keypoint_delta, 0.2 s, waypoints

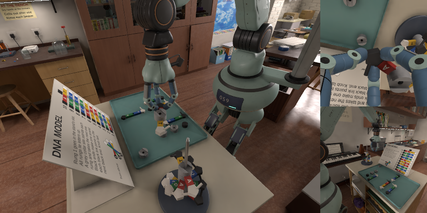R -15 287 396, 0 100 -5, 21 -5 -98, 19, tips 0 -17 146, 16 9 147, -14 8 146. Base. Camera 520, -3 60 80, 100 5 0

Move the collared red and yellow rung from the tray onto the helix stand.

R504460461501499482507501515t500512495i482490490m516493492 B500500500
